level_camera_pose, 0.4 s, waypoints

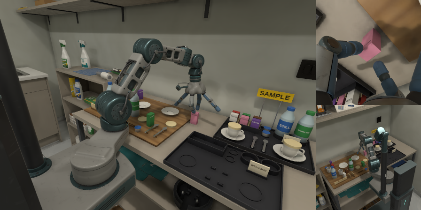R 223 368 829, 11 99 -7, 57 -1 82, 32, tips 0 -25 158, 123 0 139, 0 26 158, -123 0 139. Base. Camera 1319, 1 39 92, 100 -3 0
R556592457511599493557499582032t500500500i500500500m500500500r500500500 B500500500

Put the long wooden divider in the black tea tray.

R556590457507600496557499582033i501500500m500501500r500500499
